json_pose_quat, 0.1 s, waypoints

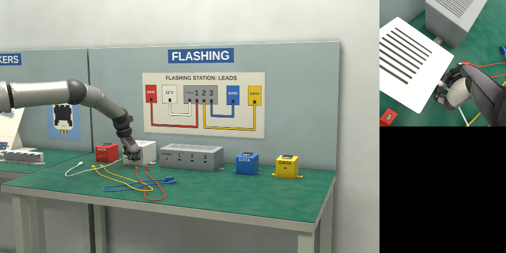R 614 -368 31, 32 46 -83, -8 -86 -50, 2, tips 13 29 89, 15 51 92, 6 37 54, -8 32 49. Base. Camera -1032 -1311 452, 92 37 -15, 37 -93 -2
{"arm": {"position": [0.614, -0.368, 0.031], "rotation": [0.251, -0.953, 0.081, -0.147], "gripper": 0.002, "thumb": [0.013, 0.029, 0.089], "index": [0.015, 0.051, 0.092], "middle": [0.006, 0.037, 0.054], "ring": [-0.008, 0.032, 0.049]}, "base": [0.000, 0.000, 0.000]}

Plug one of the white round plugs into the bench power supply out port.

{"arm": {"position": [0.598, -0.361, 0.056], "rotation": [0.223, -0.963, 0.048, -0.143], "gripper": 0.009, "thumb": [0.013, 0.025, 0.089], "index": [0.014, 0.056, 0.092], "middle": [0.006, 0.037, 0.058], "ring": [-0.008, 0.033, 0.052]}, "base": [0.000, 0.000, 0.001]}
